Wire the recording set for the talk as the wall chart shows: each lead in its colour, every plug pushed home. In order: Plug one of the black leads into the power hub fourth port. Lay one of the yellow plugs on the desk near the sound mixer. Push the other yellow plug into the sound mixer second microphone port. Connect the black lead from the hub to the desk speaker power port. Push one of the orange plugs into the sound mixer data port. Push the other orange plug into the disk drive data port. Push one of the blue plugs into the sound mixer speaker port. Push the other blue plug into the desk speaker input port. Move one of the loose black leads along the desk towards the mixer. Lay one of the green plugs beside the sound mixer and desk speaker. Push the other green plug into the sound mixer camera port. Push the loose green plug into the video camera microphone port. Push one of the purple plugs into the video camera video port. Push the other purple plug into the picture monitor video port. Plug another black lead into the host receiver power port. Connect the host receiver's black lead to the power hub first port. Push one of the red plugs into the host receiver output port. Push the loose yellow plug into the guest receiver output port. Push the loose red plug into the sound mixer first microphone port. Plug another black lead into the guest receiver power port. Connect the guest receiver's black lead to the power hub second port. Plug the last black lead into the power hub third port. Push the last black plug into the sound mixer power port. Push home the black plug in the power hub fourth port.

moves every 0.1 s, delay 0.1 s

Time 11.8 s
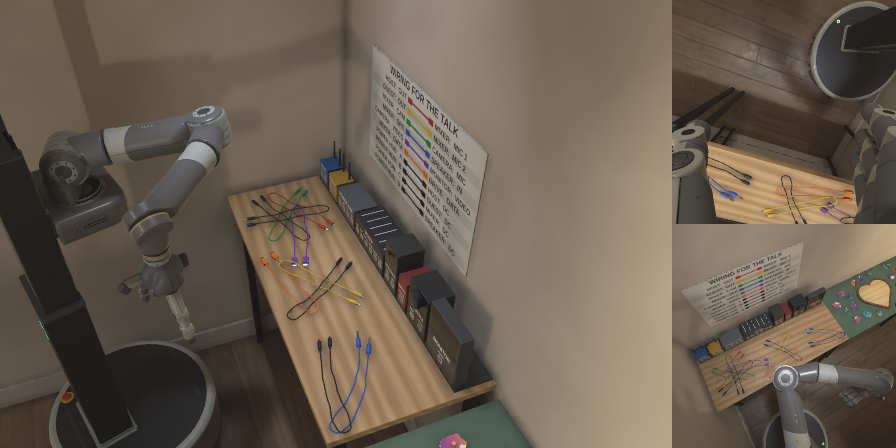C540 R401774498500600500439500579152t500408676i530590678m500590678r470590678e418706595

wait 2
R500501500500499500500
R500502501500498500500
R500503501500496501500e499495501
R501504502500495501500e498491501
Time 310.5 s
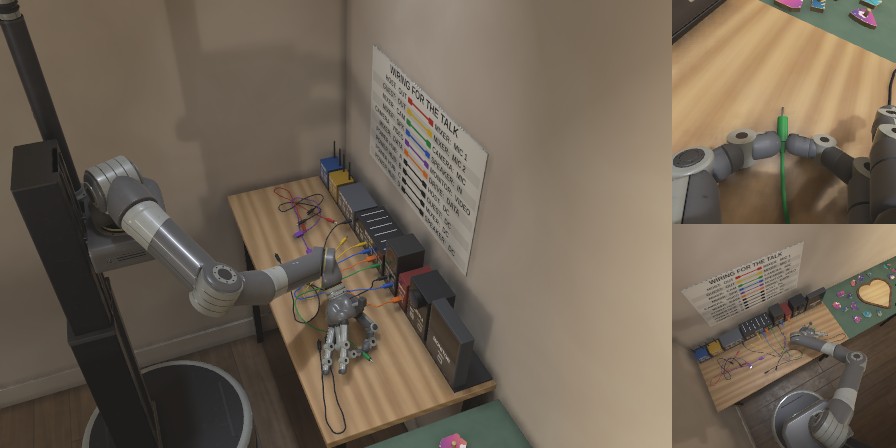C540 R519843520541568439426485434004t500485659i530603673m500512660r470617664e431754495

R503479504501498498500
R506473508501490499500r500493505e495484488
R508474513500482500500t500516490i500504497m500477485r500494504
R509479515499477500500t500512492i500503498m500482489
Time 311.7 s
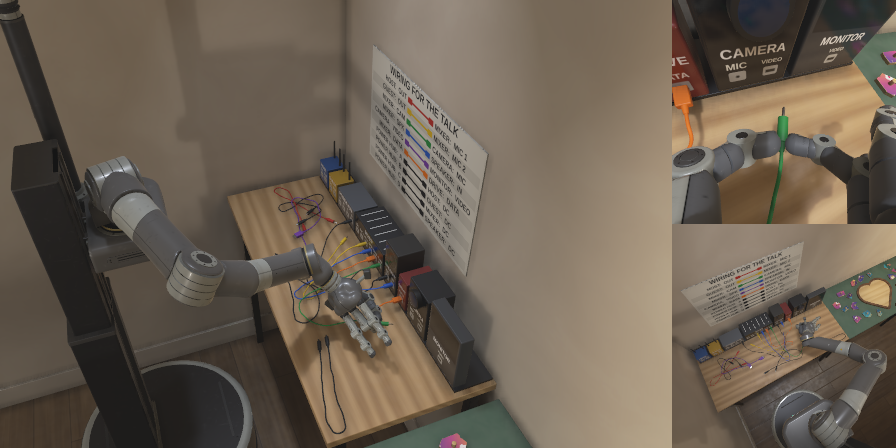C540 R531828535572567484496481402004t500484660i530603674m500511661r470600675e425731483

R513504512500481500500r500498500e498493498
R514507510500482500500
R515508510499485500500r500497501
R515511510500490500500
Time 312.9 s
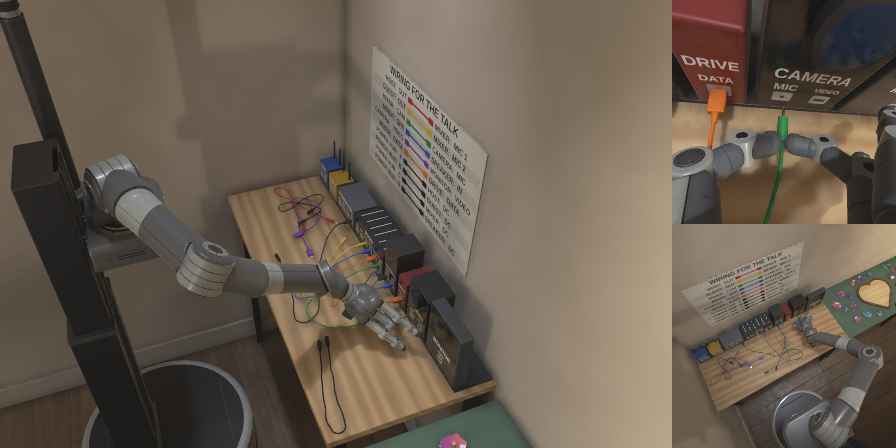C540 R542834544574567508529479407004t500484660i530605672m500511661r470591678e430729487

R508501501500493500500i500499500r500503499
R508501502500495500500
R506500502t500511493i500495503m500485491r500501499
R506499502t500510494i500495503m500486492
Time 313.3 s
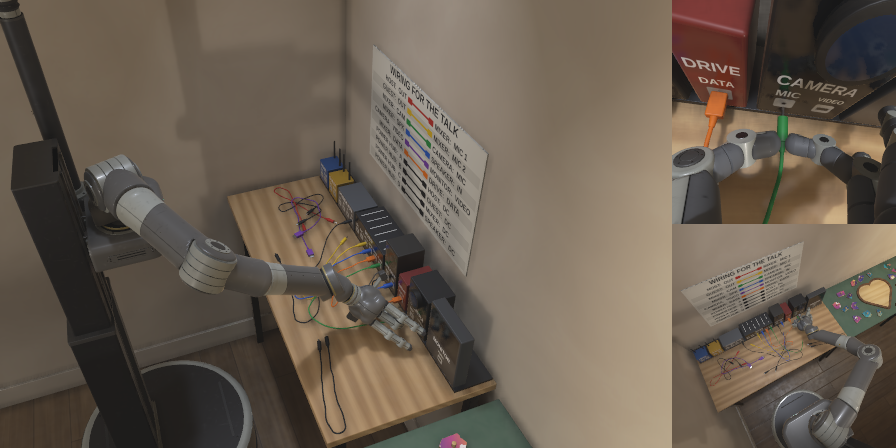C540 R545835545573567513535479409004t500484659i530604672m500511661r470593677e431728488

R506499502
R504500502r500501500
Rt500511493m500485491
Rt500512492m500482489
Rt500514491m500480487
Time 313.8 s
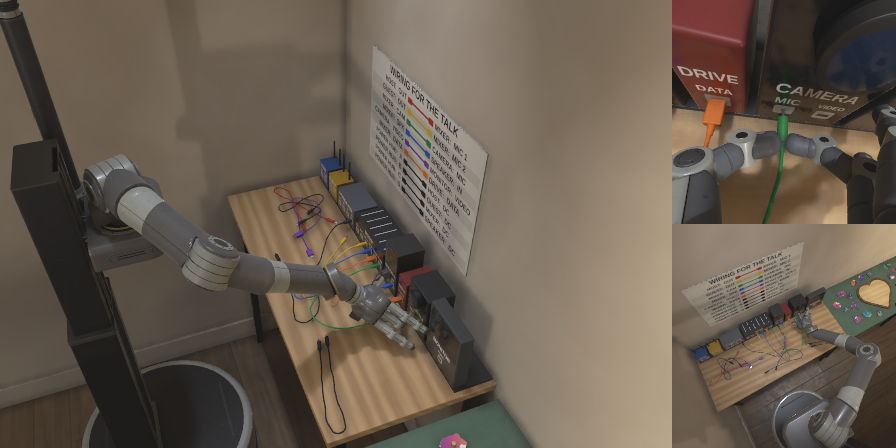C540 R546834545573567513535479409004t500484660i530600675m500511661r470594676e433728490

Rt500516489m500476484
R503500501500503500500t500518488m500474482
R505499502500506500500t500519487m500473481
R506498502500505500500
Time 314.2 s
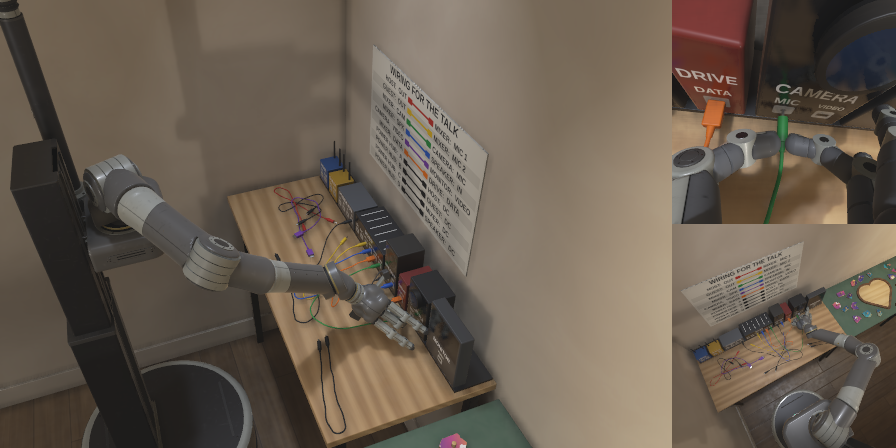C540 R547834546573567510532479407004t500484660i530600675m500511661r470594676e434728491

R506499500500503500500e503505503
R506499499
R507499498
R507500499
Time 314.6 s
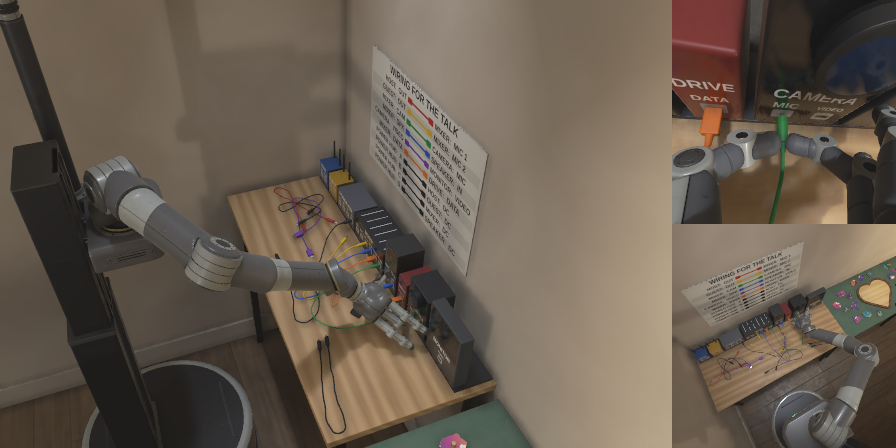C540 R548834546573567508530480407004t500485659i530600675m500512661r470594677e434729491

R506500501
R506499502
hold
R507498502
R508498501
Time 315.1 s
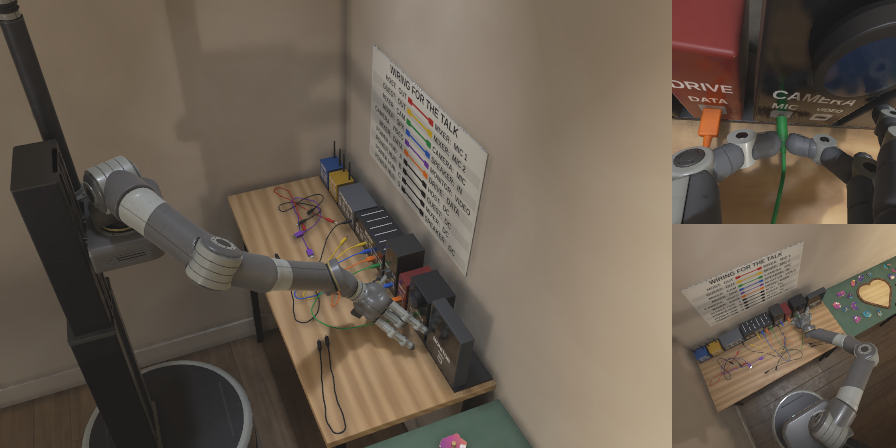C540 R548834546573568508529480407004t500485659i530600675m500512661r470594677e435729492

R509499500500501499500
R510500500500503499500
R509500501500503499500t500518488m500472479
R508500502499503500500
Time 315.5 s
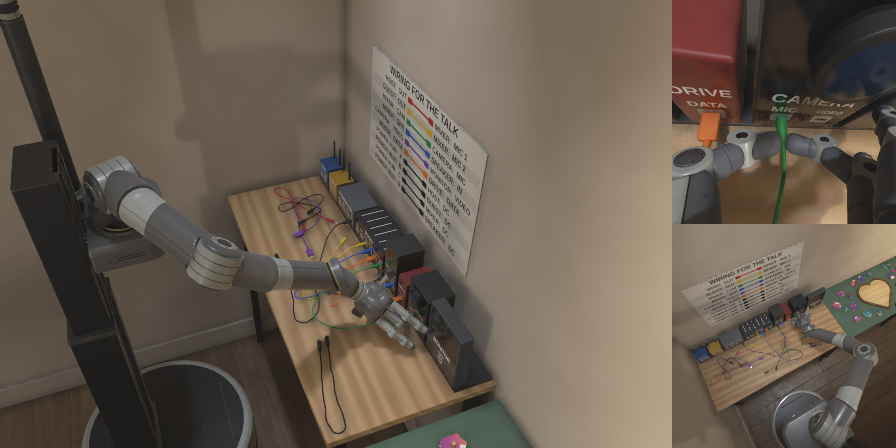C540 R549834546574567507527480406004t500485659i530600675m500512661r470594677e435730492

R505499501
R502499500
R501500500
hold
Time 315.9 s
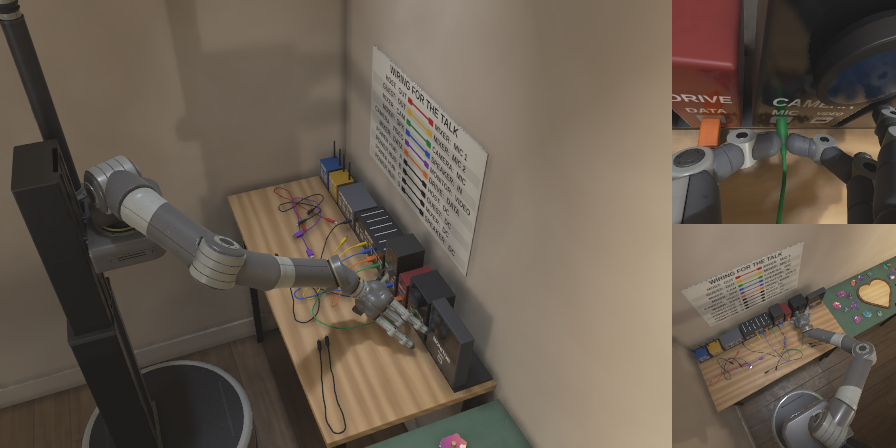C540 R549834547574567505524480405004t500485659i530600675m500512661r470594677e436730493

hold
R501500500
R500500500500500500500t500514491m500478486
Rt500505497m500492496
Rt500499500i500501500m500501500
Rt500498500i500501500m500502500
Rt500496500i500499500m500504500
Rt500495500i500502499m500505500
